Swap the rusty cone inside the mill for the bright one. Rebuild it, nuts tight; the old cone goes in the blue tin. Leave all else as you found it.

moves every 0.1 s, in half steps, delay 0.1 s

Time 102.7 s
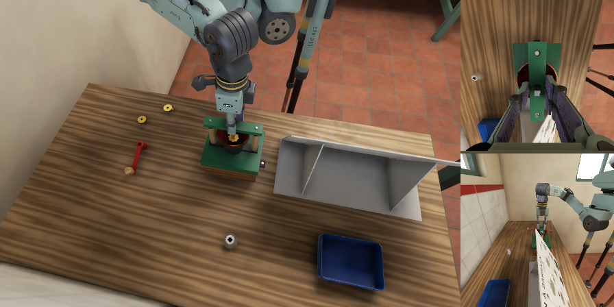C563 R496624340500600500521500598028e446577414

R500440500
R498448501
R482460510e506486515
R463476520501500502500
R440492532
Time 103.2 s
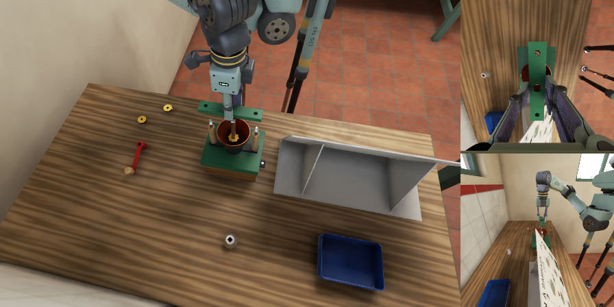C563 R492612342500600500521500598028e447574417

R420506542e482532566
R415522546e482538572
R418534547e485544569
R423546543e496530573
R426558542e506518576
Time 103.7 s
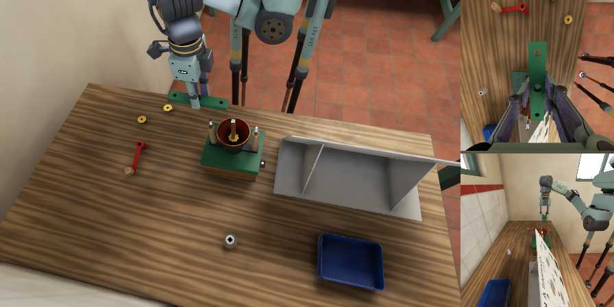C563 R470619354500600500521500598028e443584436

R433568537e502530566
R440576534e497546555
R451584527e495554541
R457590522e497554534
R466592518e499550529
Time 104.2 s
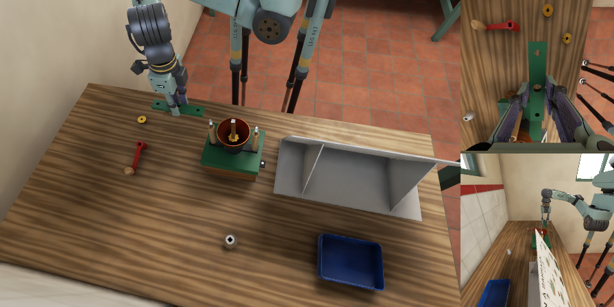C563 R455641363500600501521499598028e443596450

R474596515e499552524
R482596510e499548518
R490588506
R495576504
R496558502
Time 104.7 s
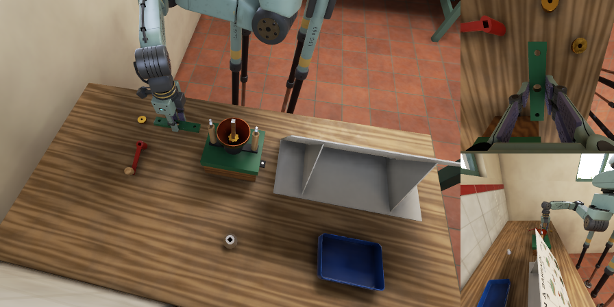C563 R450665365500600501521499598028e443609455

R498538501501500502500
R500520500
R502510499
hold
hold
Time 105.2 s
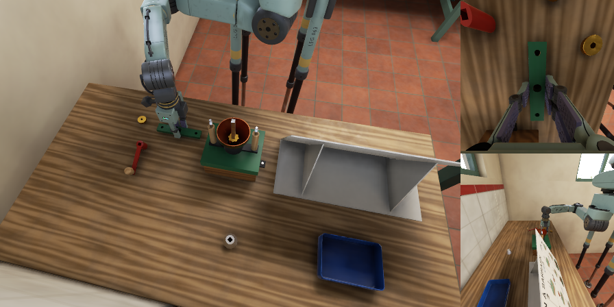C563 R450672365499600501521499598028e442613455

hold
R498502501499500498500
R498506501
R498508501499500498500
R498506501
R498504501
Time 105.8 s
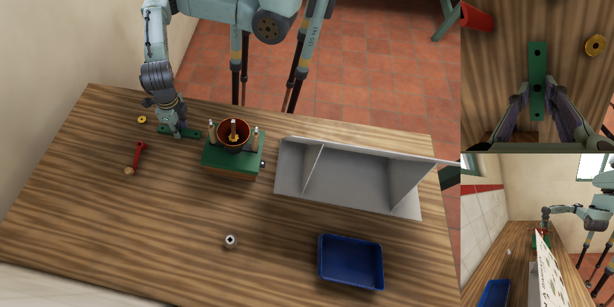C563 R449673366500600500521500598028e443614455

R498502501500500500516
R500500500
hold
hold
hold
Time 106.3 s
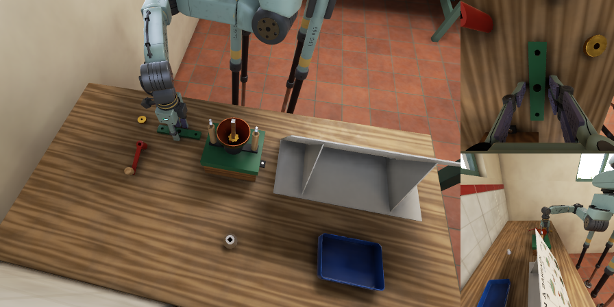C563 R449673366500600500521500598044e443614456

hold
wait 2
R500488500
R500472500
R507458495e498474496
R516444491500500500540e497466488
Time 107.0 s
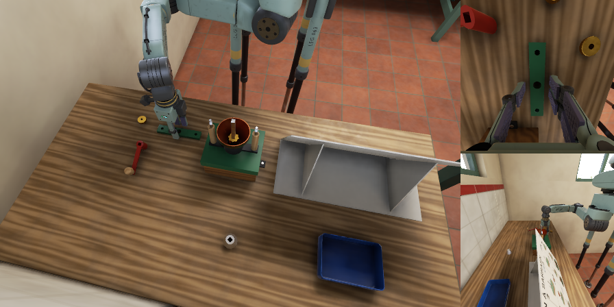C563 R450668365500600500521500598044e442611455

R528428484500500500540e495460478
R537418480500500500540e495456472
R543412478500500500540e496450465
R546412474499500498540e498446460
R548414474501500497540e499446457
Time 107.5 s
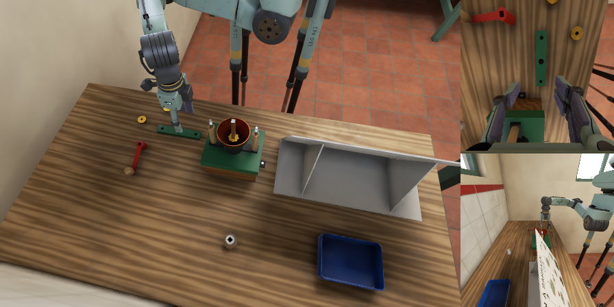C563 R460645360500600500521500598073e441598447

R548416474502500499535e500448454
R551416472500500500500e504446453
R553416471e508446451
R554420469e512446450
R560422466e516444444
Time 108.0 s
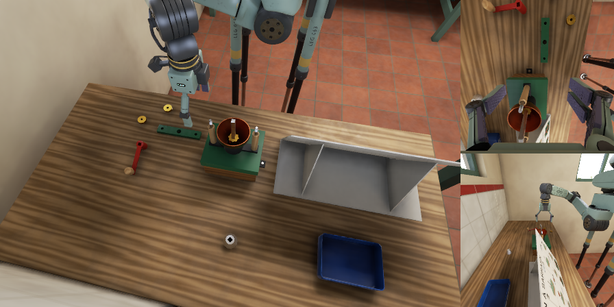C563 R476620351500600500521500598108e443583434

R565432464e516452439
R569444463e511470428
R563474465e505494429
R556508468
R542550476
